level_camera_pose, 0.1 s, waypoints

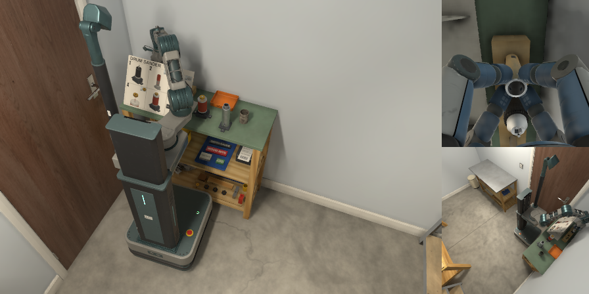R -335 1316 1758, -2 100 10, 91 -2 40, 17, tips 0 -17 156, 18 0 156, 0 18 157, -18 0 156. Base. Camera 1449, 2 76 65, 100 -3 0
R416829689498600510591498540017t500500500i500500500m500500500r500500500 B500500500

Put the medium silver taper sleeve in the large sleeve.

R417814689498599510591498540002t500519489i471500481m500469479r531500479
